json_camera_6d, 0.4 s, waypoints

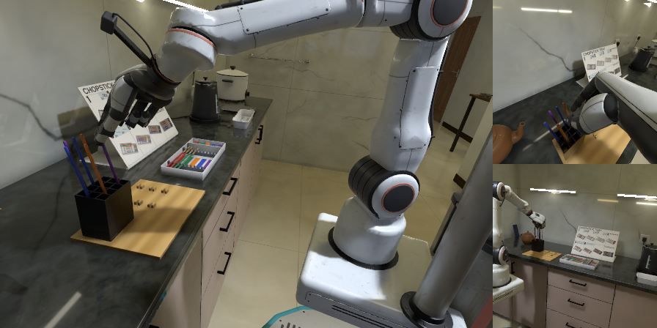R -306 -65 591, -58 80 15, -40 -45 80, 1, tips 21 50 177, 22 83 179, 9 62 105, -14 57 94, -31 55 84. Base. Camera 1309, 9 -90 -42
{"arm": {"position": [-0.306, -0.065, 0.591], "rotation": [-0.706, -0.405, -0.580, -0.400, -0.448, 0.800], "gripper": 0.001, "thumb": [0.021, 0.050, 0.177], "index": [0.022, 0.083, 0.179], "middle": [0.009, 0.062, 0.105], "ring": [-0.014, 0.057, 0.094], "little": [-0.031, 0.055, 0.084]}, "base": [0.000, 0.000, 0.000]}

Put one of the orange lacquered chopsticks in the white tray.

{"arm": {"position": [-0.305, -0.059, 0.595], "rotation": [-0.704, -0.408, -0.582, -0.401, -0.449, 0.799], "gripper": 0.000, "thumb": [0.021, 0.051, 0.176], "index": [0.022, 0.081, 0.179], "middle": [0.008, 0.062, 0.105], "ring": [-0.014, 0.057, 0.093], "little": [-0.030, 0.055, 0.084]}, "base": [0.000, 0.000, 0.000]}
